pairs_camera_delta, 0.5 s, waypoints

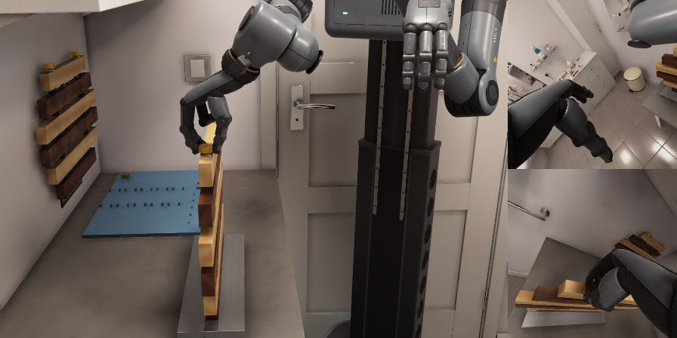R -82 -42 958, 2 94 34, -92 -11 37, 15, tips 15 29 123, 25 63 125, 6 59 123, -14 43 56. L 265 -155 920, 2 94 33, 23 -32 92, 96, tips 17 13 122, 29 -106 123, 6 -107 125, -18 -107 121. Camera 627, -2 -94 -33

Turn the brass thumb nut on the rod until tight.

R: position x=+3 y=+0 z=+1 rotation rx=-0.6 ry=-6.9 rz=-2.7 grip=-1 thumb thumb_x=+0 thumb_y=-1 thumb_z=+0 index index_x=+0 index_y=+1 index_z=+0 middle middle_x=+0 middle_y=+1 middle_z=+0 ring ring_x=+0 ring_y=+0 ring_z=+0 | L: position x=+1 y=+1 z=-1 rotation rx=+0.1 ry=-0.1 rz=+0.0
